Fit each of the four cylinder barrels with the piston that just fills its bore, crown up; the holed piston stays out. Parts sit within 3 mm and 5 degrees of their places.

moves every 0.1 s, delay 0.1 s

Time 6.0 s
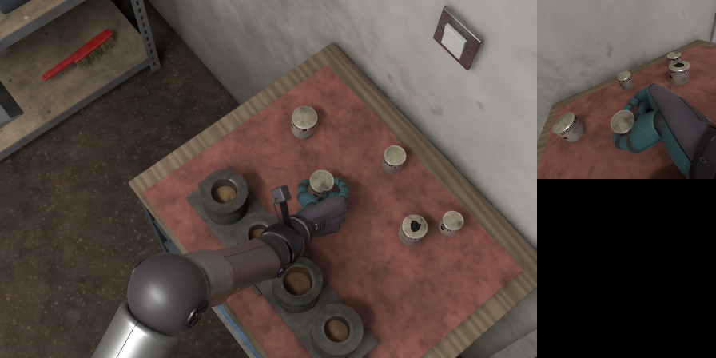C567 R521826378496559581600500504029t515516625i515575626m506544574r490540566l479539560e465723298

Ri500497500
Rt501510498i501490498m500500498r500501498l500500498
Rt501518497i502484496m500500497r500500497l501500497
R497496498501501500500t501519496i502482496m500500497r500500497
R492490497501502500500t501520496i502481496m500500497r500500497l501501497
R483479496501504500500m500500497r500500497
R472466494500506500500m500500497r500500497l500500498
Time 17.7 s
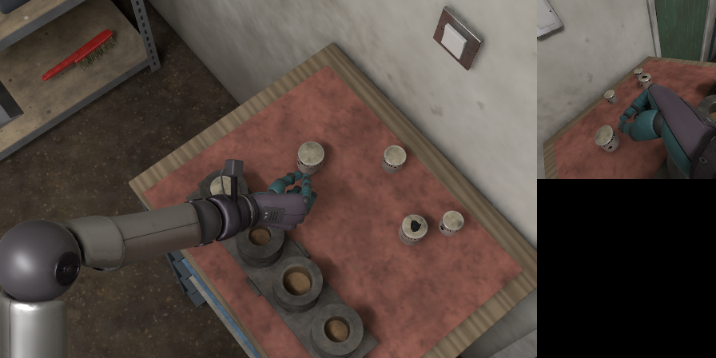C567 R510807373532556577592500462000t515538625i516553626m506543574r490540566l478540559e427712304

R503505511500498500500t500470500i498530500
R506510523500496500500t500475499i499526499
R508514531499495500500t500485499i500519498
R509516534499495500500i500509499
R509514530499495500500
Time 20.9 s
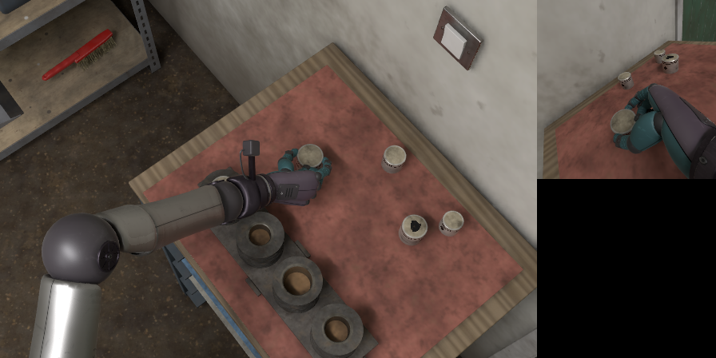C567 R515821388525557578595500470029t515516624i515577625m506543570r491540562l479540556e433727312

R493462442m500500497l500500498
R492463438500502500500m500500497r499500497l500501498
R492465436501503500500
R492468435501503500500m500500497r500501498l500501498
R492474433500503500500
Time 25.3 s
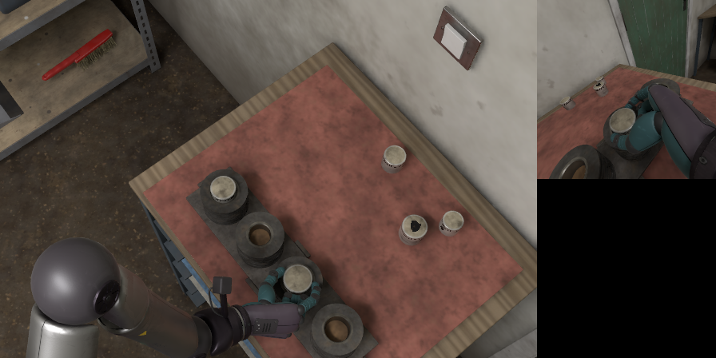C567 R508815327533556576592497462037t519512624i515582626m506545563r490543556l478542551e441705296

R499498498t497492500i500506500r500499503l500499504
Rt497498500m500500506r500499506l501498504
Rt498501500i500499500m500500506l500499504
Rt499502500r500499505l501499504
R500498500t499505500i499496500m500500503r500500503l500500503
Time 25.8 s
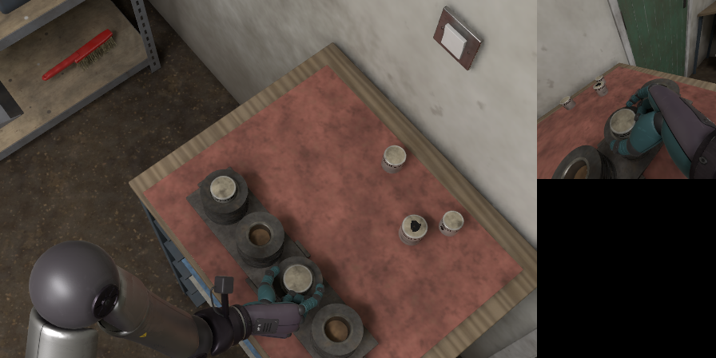C567 R508815327532557576593498462046t516505624i515588626m506544573r490540564l478539558e441704295

R503494503t500501500i499500500
R507488508t500505500i500495500e494493496
R515480518t500502500i501498500
R523475528501500500500t500506500i501494500
R531477538t500499500i500500499
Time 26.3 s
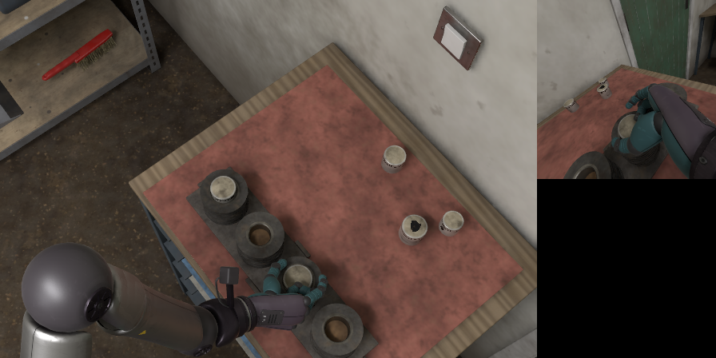C567 R512809332532557576593498462039t515510624i515583626m506544574r490541566l478539559e440701293

R537482545501501501500t500499500i500501500
R539491549t500499500i500502500
R540499551e507525520
R539505550e509532524
R540508550501500500500e510538526
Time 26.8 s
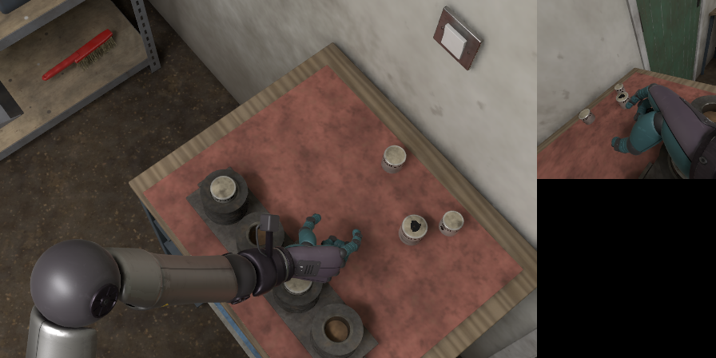C567 R529806353532557576592499461039t515510624i515584625m506544574r490541566l478539559e442708298

R540510550e510542527
R540512549e508548528
R540513549e505555529
R539514547e500565530
R533514543501500500500e500564525
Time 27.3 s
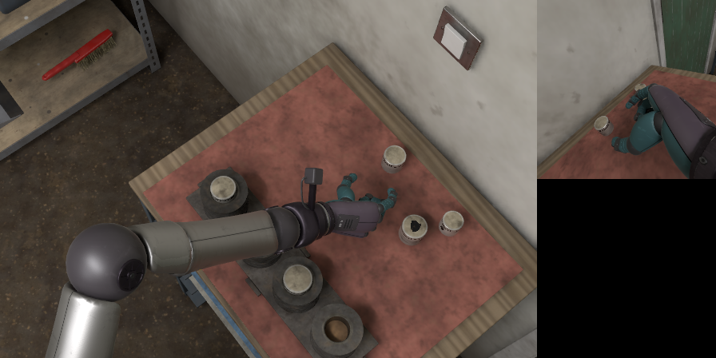C567 R546811374533556576592499461039t515510624i515584625m506544574r490541566l478539559e445728310

R526514538e513551513
R518512528e523532502
R514509517e525517495
R508505507e518509496
Re509504497
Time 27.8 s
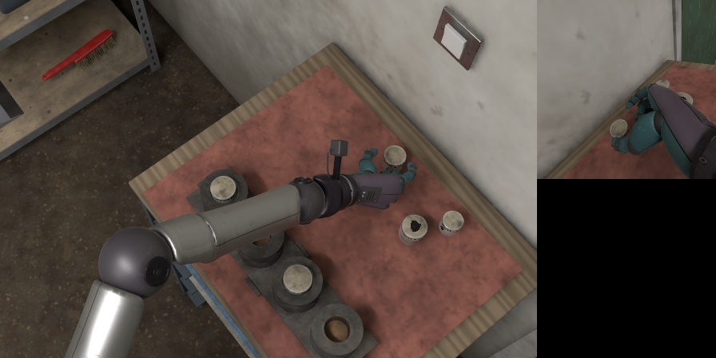C567 R554816386532556577592500461039t515510624i515584625m506544574r490541566l478539559e452742312

R501499499500500500500
hold
hold
hold
R501502502
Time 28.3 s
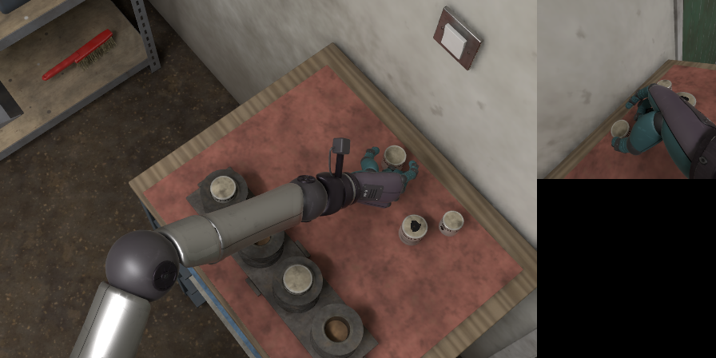C567 R555816387532556577592500461039t515510624i515584625m506544574r490541566l478539559e453742311

R502506506
R504513510
R506518512
R504521510500499501500
R503519506t500505500i500495500
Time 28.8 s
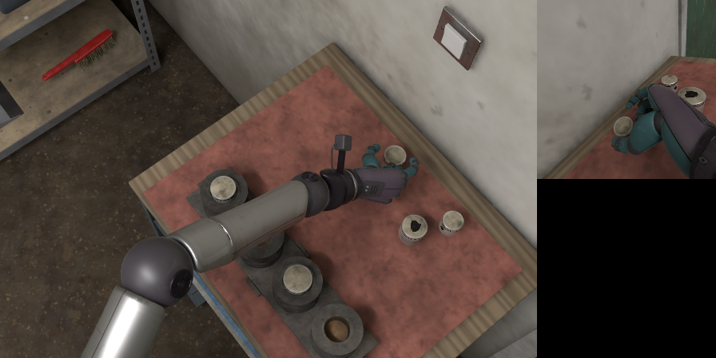C567 R557822391532556576592500461039t515510624i515584625m506544574r490541566l478539559e459748310

R501515502
R500510499t500505500i500495500
Rt500504500i500495500
R499502498t500503500i500495500
Rt500503500i500495500
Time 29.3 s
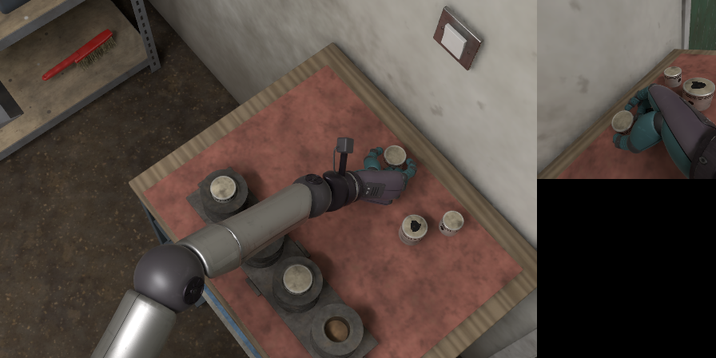C567 R557827392531556577592501462029t515517624i515576625m506544574r490541566l478539559e461752310

Rt500504500i500495500
Rt500504500i500495500
Rt500502500i500497500
Rt501509498i501491498m500500498r500500499l501500499
Rt501517496i502484496m500500497r500500497l501500497
R498498494t501519496i502482496m500500497
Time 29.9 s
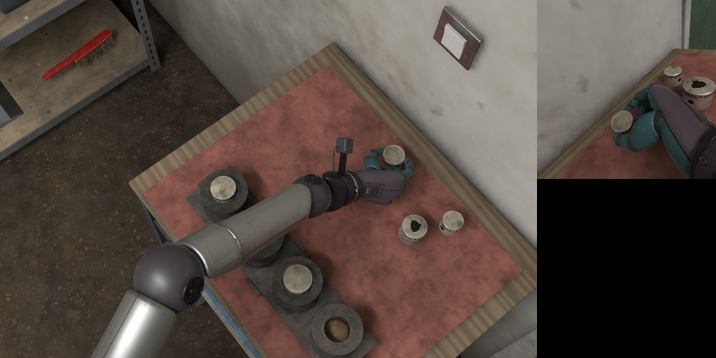C567 R557827392531556577592501462024t515519624i516572625m506544572r490541565l479539558e461752310

R495495488500501500500t501520496i502482496m500500497r500500497e485494507
R490491477500502500500m500500497r500500497l501501498e470487512
R486486465500503499500i502481495m500500497l501501498e457484516
R483482453500504499500m500500497r500500497l500501498e460471510
R481479442500505500500e472456500
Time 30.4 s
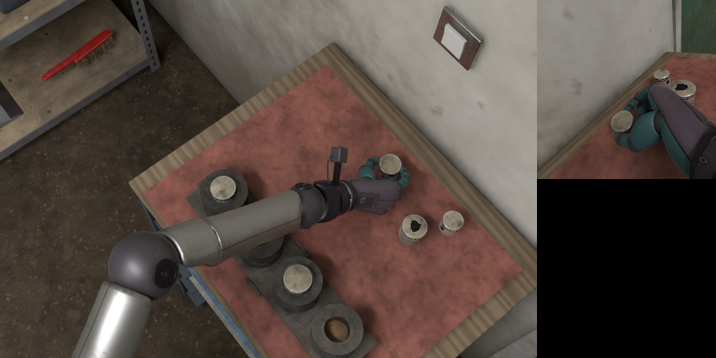C567 R553824382534556576591500460023t515520624i515572625m506544567r490541560l479540554e448747314

R479477437501506500500t502519496m500500497r500501497l500500498
R476477435501506501500
R474476436501506500500m500500497r500501498l500501498
R473476436501506500500
R474475436501506500500m500501498r499501498l500501499
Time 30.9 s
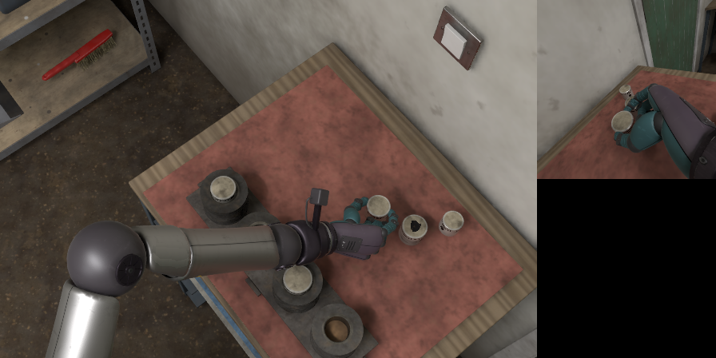C567 R544814356540556573588500452023t515520624i515572625m507544564r490542557l479541552e443722307

R474475436500506500500
R475475436500506500500e488458474
R475477436500506500500e488461473
R475480435500506500500e491465473
R475486435501506500500e495470474
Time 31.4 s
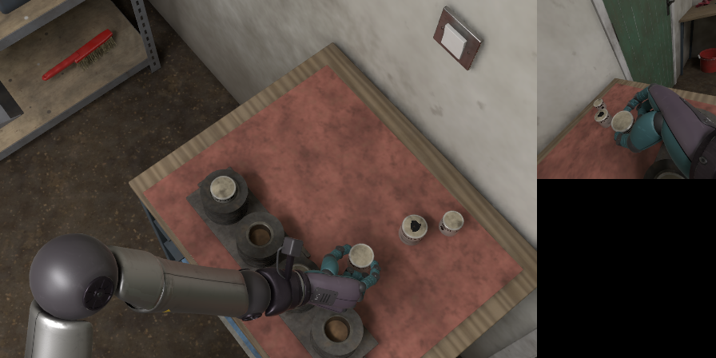C567 R533804329546556569583500444024t515520624i515572625m506545562r490542556l478541551e439704296

R476494437500505500500e499478479
R479503445500504500500e504488486
R483508455500503500500e507496493
R488509468
R492508479501502500500
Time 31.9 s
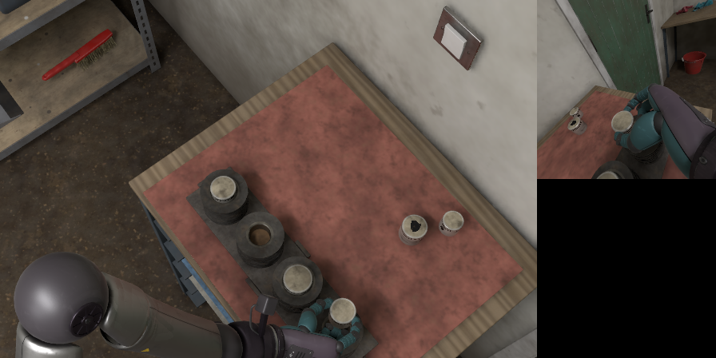C567 R525805307550556566580500440024t515520624i515572625m506545562r490542556l478541551e440699290

R495505488
hold
R499499497500500500500
R500499499
hold
R500499499
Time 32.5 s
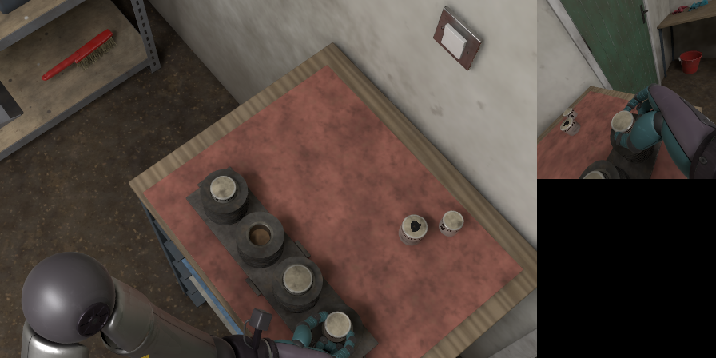C567 R524806304551556566579500439024t515520624i515572625m506545562r490542556l478541551e441699290

hold
R500499499t503523495i502478494r500501500
R501501500t504525494i503476493
R502502500500500501500i503475493
R501504500t503525494i504476493
R500505499
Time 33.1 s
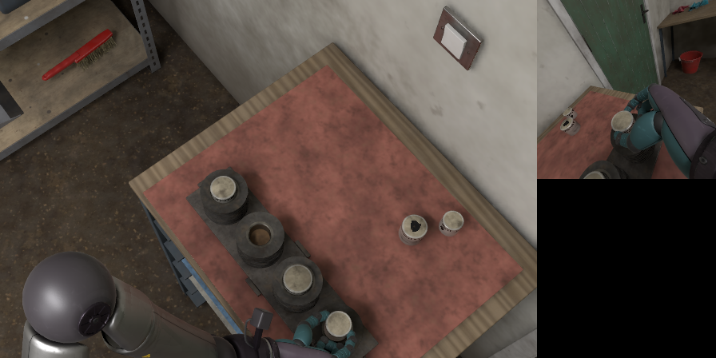C567 R524807305550556566579501439024t516520624i515572625m506545562r490543556l478541551e442700291

R500506499t501523494i503477494
R500507499t502527492i503474491
R499509499499500498500t502530491i504471490
R498511498497500496500t502531491i505470490
R497513498496500496500
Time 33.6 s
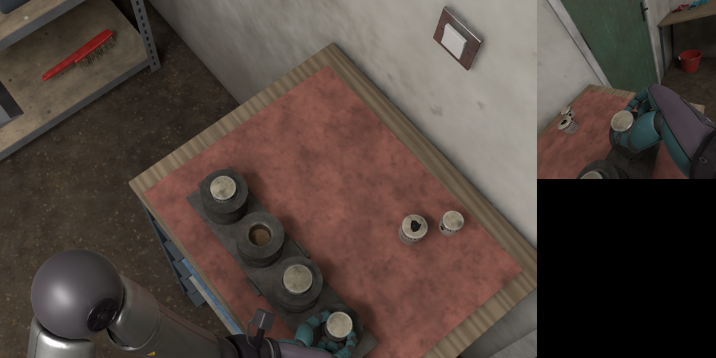C567 R525810305551556566579500439023t517520624i516572625m506545562r490543556l478541551e443703294

R498514498497500496500
R499515498498500498500
R499516498
R500514499
R500512499
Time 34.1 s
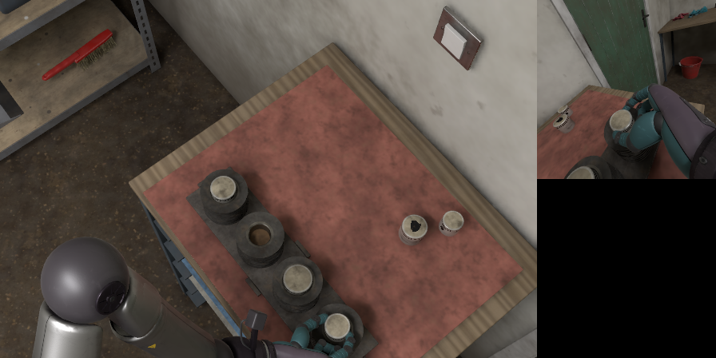C567 R524814305554555564579494439023t519520624i519572626m506545562r490543556l478541551e444709299

hold
hold
hold
R500502500t497522494i500477493
R501498500500500502500t499506499i500493499
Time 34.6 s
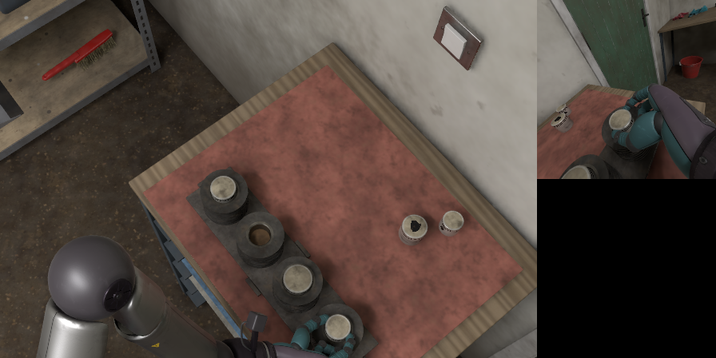C567 R524816305554555564579494439023t520520624i519572626m506545562r490543556l478541551e445710299

R501496500501500503500t500499500i500501500
R501496499502500504500t501497500i501503500
R501496499502500503500t501494500i501505500m500500501
Rt498489500i499511500m500499505r500498504l500499504
Rt496492500i497509500m500499506r500499504l500499503
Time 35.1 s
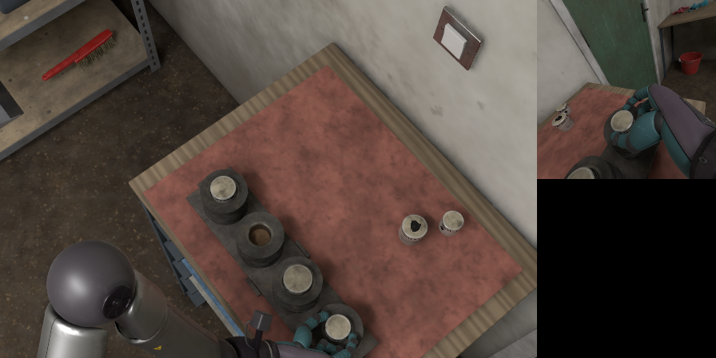C567 R525815305551556565579499439033t520513624i519579626m506545564r490542557l478541552e445707296

Rt496496500i497505500m500500506r500498507l501497504
Rt497500500m500500506l501499504
Ri498500500m500500505r500499505l501499504
R502497501t499504500i499498500m500499504l500500503
R507494506499500501500t500510499i500493499m500499500r500500501l500500501e495497499
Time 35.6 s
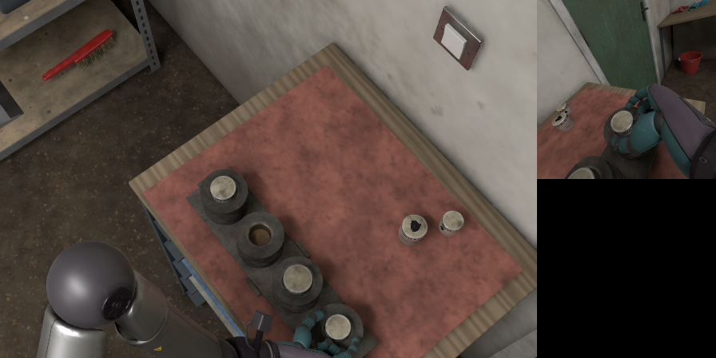C567 R525814305551556565579499439039t515510624i515584626m506544573r490540565l479539559e445707296

R516488514498500502500t500503500i500498500m500500501r500500501l500500501e492493497
R526482524496500504500t500509499i500490499m500500499r500500499l500501499
R536478533494500505500t500496500i500502500m500500501r500500501l500500501
R543478539492500507500t500496500i500503500
R547483541491500507500
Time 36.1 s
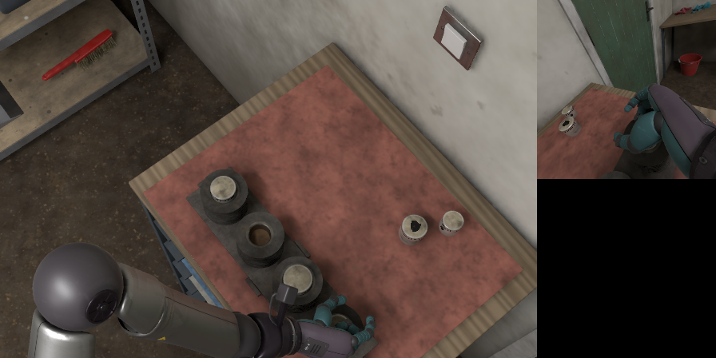C567 R536808315548563561579499439032t515514624i515579625m506543574r490540566l478539559e441704295

R548490542491500508500
R547498544492500508500e469577557
R546504548492499507500e476597557
R545509549492499507500e495601544
R546514546492500506500
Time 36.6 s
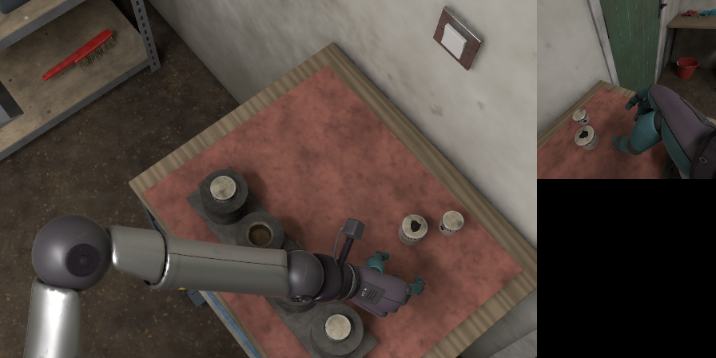C567 R557808334540575552579500439035t515512624i515582625m506543574r490540566l478539560e433733314

R546516543493500505500
R546517542495500504500
R544515541
R540513537
R532510530
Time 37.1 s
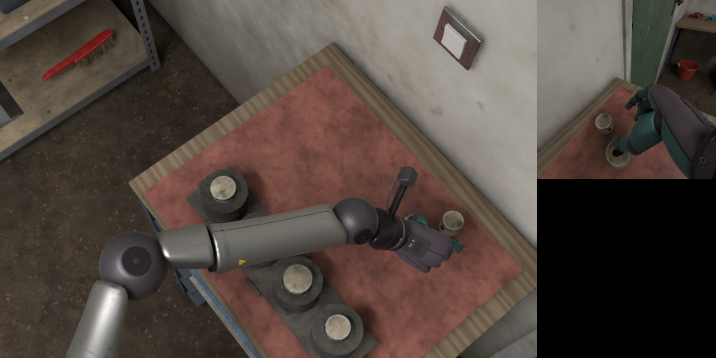C567 R576815353536581546579500439035t515512624i515582625m506543574r490540566l478539560e452759314

R523506520
R514503512
hold
hold
hold
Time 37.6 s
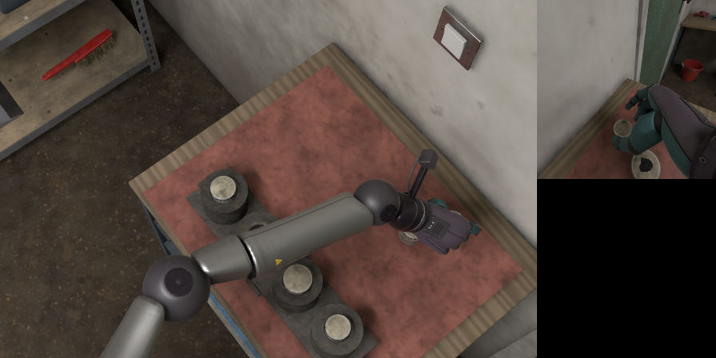C567 R582817359536581547579500439035t515512624i515582625m506543574r490540566l478539560e462765310

hold
R500503499
R500507499
R500515499
R500519499
R500521498500500499500
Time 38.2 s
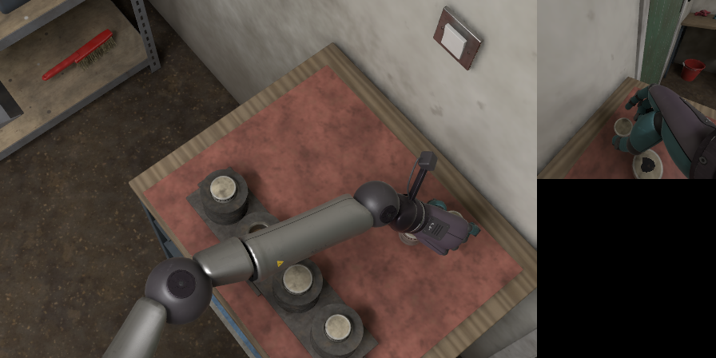C567 R582821359536581547579501439035t515512624i515582625m506543574r490540566l478539560e463767309

R500518499t500506500i500495500
R499513499
R500507499i500495500
R500503498t500504500i500495500
Ri500495500
